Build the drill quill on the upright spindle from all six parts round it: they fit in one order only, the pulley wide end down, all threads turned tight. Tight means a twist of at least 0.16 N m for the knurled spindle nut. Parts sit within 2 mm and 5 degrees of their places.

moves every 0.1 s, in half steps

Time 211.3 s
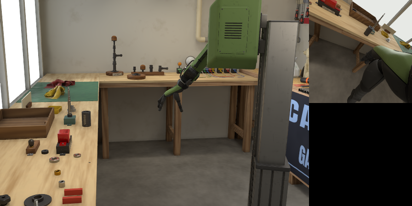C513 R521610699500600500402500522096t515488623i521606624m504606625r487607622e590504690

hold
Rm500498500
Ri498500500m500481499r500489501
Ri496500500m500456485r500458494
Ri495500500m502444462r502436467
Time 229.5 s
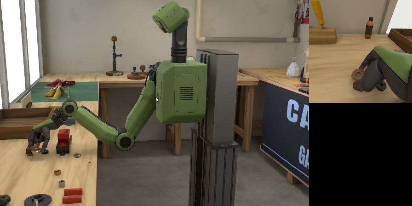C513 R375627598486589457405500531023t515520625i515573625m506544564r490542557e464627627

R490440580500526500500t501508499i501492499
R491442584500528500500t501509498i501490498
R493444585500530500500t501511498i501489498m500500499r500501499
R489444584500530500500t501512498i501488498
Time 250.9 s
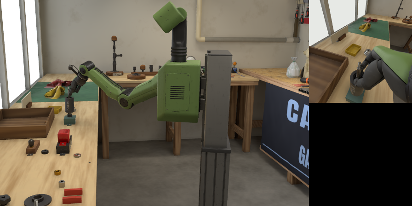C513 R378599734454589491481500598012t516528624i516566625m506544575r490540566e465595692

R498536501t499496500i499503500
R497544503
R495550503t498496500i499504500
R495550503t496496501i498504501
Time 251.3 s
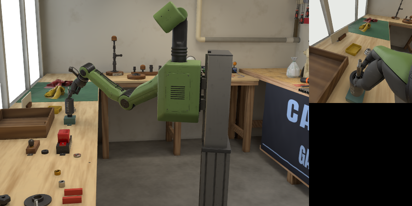C513 R378602734454588492481499598012t518528624i516566625m506544575r490540566e466596692

R498548501t497498501i499503501
R495552503t498507499i501494499m500500498r500500498
R495556505t499516496i502484496m500500497r500500497
R495560505t499520494i502481494
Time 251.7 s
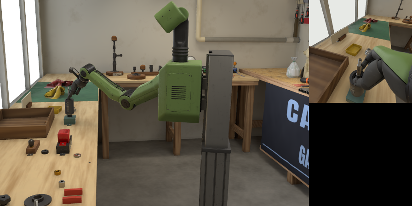C513 R378602735452588492481498598007t518532623i517563624m506544573r490540565e467596692

R496558501t499515495i501485495m500500497r500500497
Rt496491502i497514504m500500502r500500502
Rt495489502i497516504
Rt494487503i496518505m500500502
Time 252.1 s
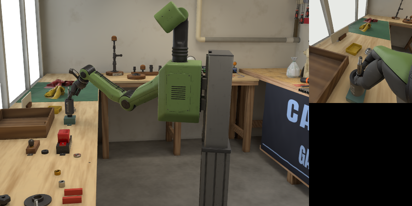C513 R378604734453588492480499598001t518534622i517557622m506544573r490540565e467597692

Rt493486503i496520505m500500501
Rt493484503i496522505
R492510506498500500500t493482503i496524504
Rt492480503i496526504
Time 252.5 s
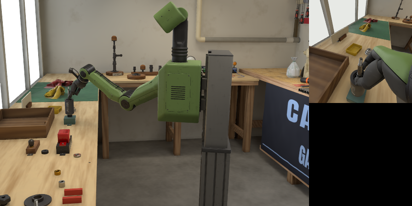C513 R377603734452588492481499598004t516533623i516560624m507544574r490540566e467597692

Rt494480502i497526502
Rt496481502i497526502
Ri496527502
Rt497484501i499505500
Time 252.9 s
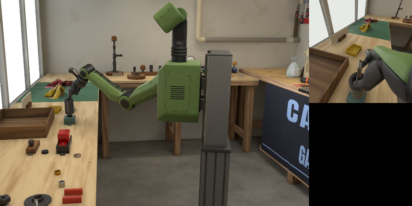C513 R377602736452587492481499598026t515524625i513585627m507544574r490540566e466596692

Ri502486499
R501514496t496488501i503482499
R503504497500500498500t496489501
R509492498500502498500
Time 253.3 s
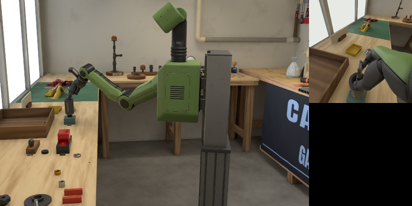C513 R377602736452588492481499598019t513523625i515569626m507544574r490540566e466596692

R525480500500506498500t497490500
R536472503500508498500i500499500
R531474506502508500500t501503500
R519484505t503510499
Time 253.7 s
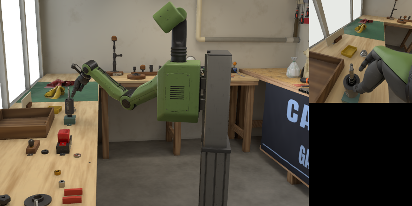C513 R382597736452588494486499599027t511514625i515569626m507544574r490540566e468596694

R508496502500502500500t504511499
hold
hold
Rt500502500
Rt500501500
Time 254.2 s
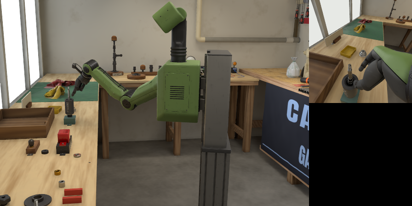C513 R383597736452588495487499599016t515525624i515568626m507544574r490540566e469597695

R500500502
R498502501
R498502501
hold
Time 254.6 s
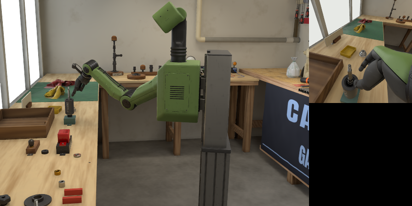C513 R383597737452588495487499599015t515526624i515568626m507544574r490540566e469596695

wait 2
Rt500498500i500503500
Rt500489502i499513502
Rt500475502i499526501
Rt500467499i500531498
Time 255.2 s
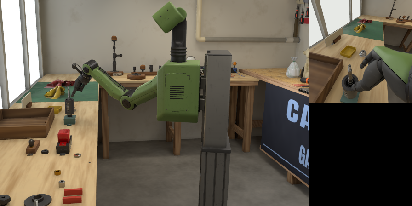C513 R383597737452588495487499599032t515515627i514581628m507544574r490540566e469596695

Rt500473497i501524496
Rt500484496
hold
hold
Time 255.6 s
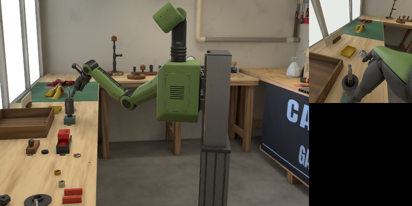C513 R383597737452588495487499599071t515489623i515605624m507544574r490540566e469596695

hold
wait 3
B498500498
B490500491
B478500478
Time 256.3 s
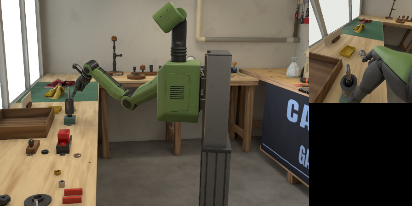C513 R385598738453588495488499599072t515488623i515605624m507544574r490540566e471596695

R508494500 B465501465
B454502454
R508494500 B446503446
R502498499500500500500 B441503442
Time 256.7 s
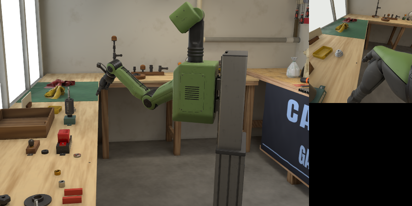C513 R417597751452588500499499600072t515488623i515605624m507544574r490540566e503596699

B438503440
R500498498 B438504440
B441503441
B447503449
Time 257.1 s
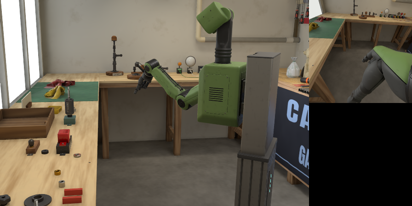C513 R481597765453588510520499598072t515488623i515605624m507544574r490540566e548596698

B455502457
B465502466
R494502500 B477501479
B490501492
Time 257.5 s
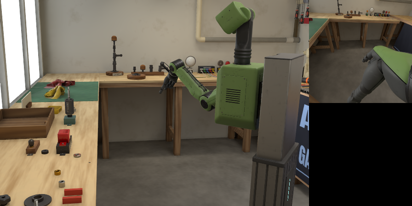C513 R513597767454588515530499596072t515488623i515605624m507544574r490540566e574596692

R492504500 B499501503
B501501511
B501501519
B500501527
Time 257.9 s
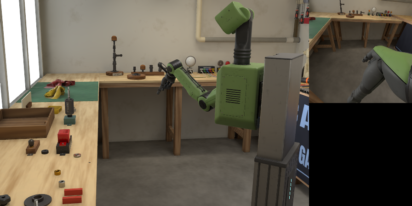C513 R508597764454588514527499596072t515488623i515605624m507544574r490540566e570596692

R500498498500500500500 B500501535
B500501544
B500501551
R499500498 B500501557
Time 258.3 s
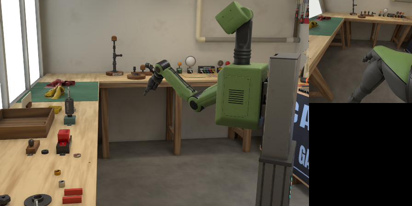C513 R484597751453588507514499599072t515488623i515605624m507544574r490540566e556596687

B499501563
R499498498 B499501568
B500501573
B500501576
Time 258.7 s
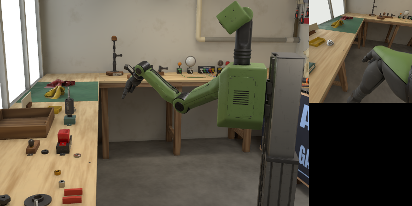C513 R452597725452588497493499600072t515488623i515605624m507544574r490540566e534596677

B500501579
R500500498 B499501581
B499501582
B499501582
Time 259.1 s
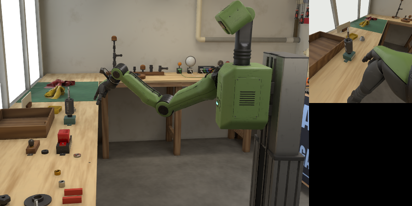C513 R420597686454588486470499595072t515488623i515605624m507544574r490540566e512596660

B500501582
B499501580
B499501578
B499501575
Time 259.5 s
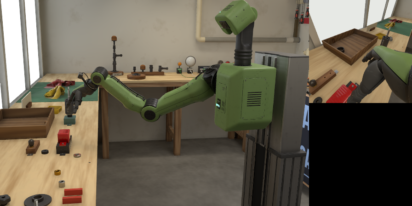C513 R399597640459588475447499585072t515488623i515605624m507544574r490540566e494596637

B499501570
B499501565
B499501560
R500498500 B499501554
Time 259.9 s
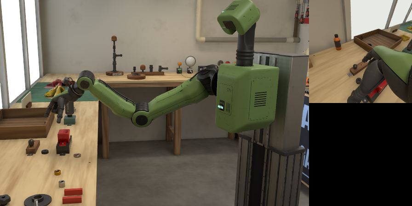C513 R391597600465588468431499573072t515488623i515605624m507544574r490540566e485596616

B499501547
R500498502 B500501540
R500500502 B500501531
B499501522
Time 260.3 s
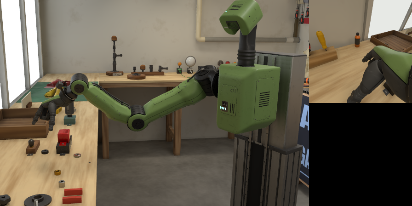C513 R389597574469588464423499564072t515488623i515605624m507544574r490540566e481596602

R501500502 B499501515
hold
hold
hold
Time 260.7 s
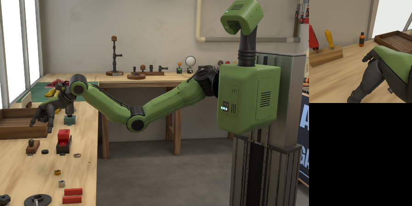C513 R390597569470588463421499561072t515488623i515605624m507544574r490540566e480596599

B500500500
hold
hold
hold
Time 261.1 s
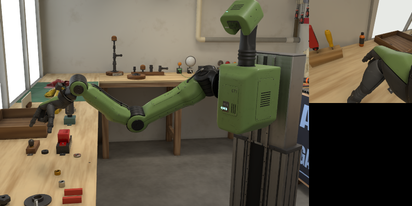C513 R390597569470588463421499561072t515488623i515605624m507544574r490540566e480596599

hold
hold
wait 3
R509500515500506500500t500511502i500496502
R519502532500512500500t500516501i499489501
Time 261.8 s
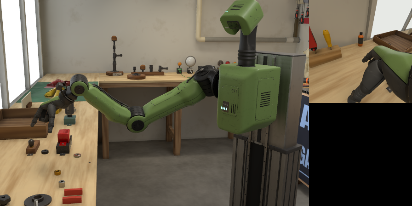C513 R390597570470588463422499563070t515489623i515604624m507544574r490540566e480597600

R532508554500518500500t500516498i500489501
R543516567500526498500t500512493i500487495
R551530573500530498500t500511486i500487489
R553542574500532498500t500509487i500488486
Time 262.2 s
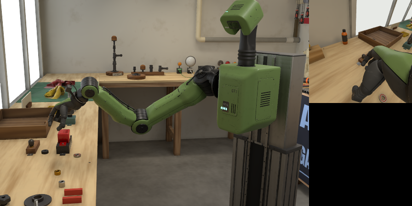C513 R400602586463588471437499578038t515511615i515584618m507544574r490540566e484602611

R552554569501532496500t500508499i500491498m500500499r500500499
R552564563501530496500t500500498i500499496m500500501r500500501
R550572554500528498500t498500497i500499496
R547574549500526498500t500498495m500500501r500500501
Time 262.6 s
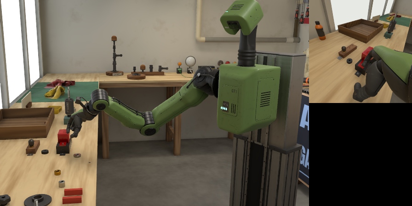C513 R410614598459589479454500589032t515514612i515579612m507544574r490540566e493609625

R542572544500522498500t500500497i500500497
R540566539500520498500
R530550528500514498500t501500499
R520532518500508498500
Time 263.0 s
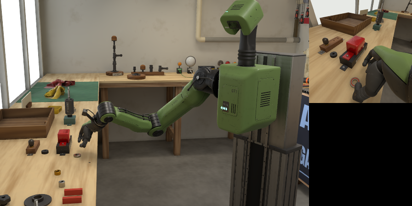C513 R418628607457589485467500594032t515514609i515579610m506544575r490540567e501613634

R511516507500504498500
hold
R500500500
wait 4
R500498498
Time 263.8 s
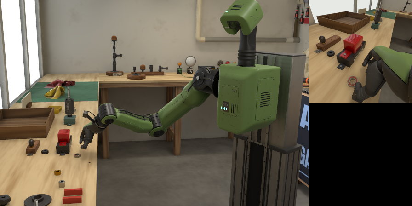C513 R419630608457589486469500595032t515514608i515579610m506544575r490540567e502613635

hold
hold
hold
R495514495500494500500t500502500i500499500r500500499
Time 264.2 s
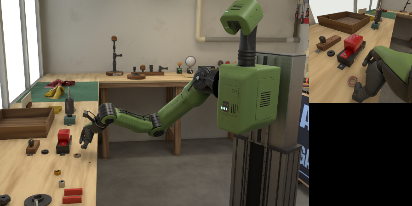C513 R419630607457589486468500595032t515514608i515579610m506544575r490540567e502613635

R488530491500488500500t500504499i500496499m500500498r500500498
R482542489500484500500t500501500i500499500m500500499r500500499
R482548489500484500500t500503499i500498499m500500499r500500499
R486540490500486500500t501504499i501496499m500500497r500500497
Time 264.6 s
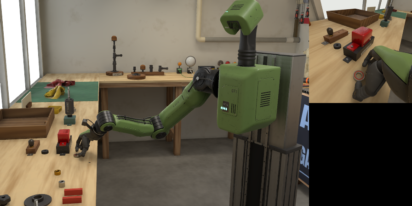C513 R416640605460590481458500591028t515517608i516577609m507544573r490540565e504615634

R489526493500490502500t501506499i501495498
R495512497500494502500t500499499i500500499m500500501r500500502
hold
Rr500500503
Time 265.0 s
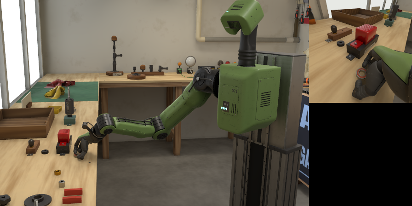C513 R415642604460589479454500589025t516519606i516575607m507544573r490540566e505616634

R500504502t500502500i500496500
Rt501510500i501489500
Ri501488500
Rt501509500i501495500
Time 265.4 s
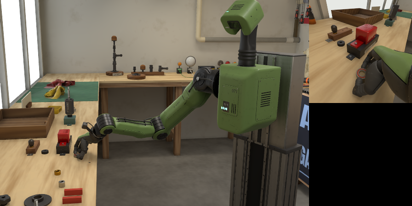C513 R415642604460589479454500589016t517524606i517567608m507544574r490540566e505616634

Rt499497500i500500499
Rt499498499i501497498m500500499r500500499
Rt499500499i501494498m500500497r500500497
Rt499502499
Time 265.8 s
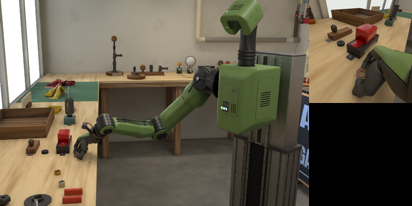C513 R415642604460589479454500589017t518523606i518566607m507544572r490540564e505616634

Rt499505500i501494499m500500497r500500497
Rt499505499i501493498m500500497r500500497
Rt499505499m500500497
Rm500500497r500500497
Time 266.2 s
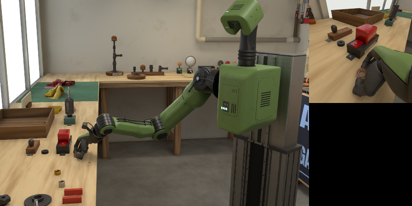C513 R415642604460589479454500589015t518525606i518566608m507544568r490540561e505616634

hold
R501500502m500500497r500501497
R499486504500504498500
R497468505500508500500
R492440506500512500500t500502498i501494498m500501498r500501498
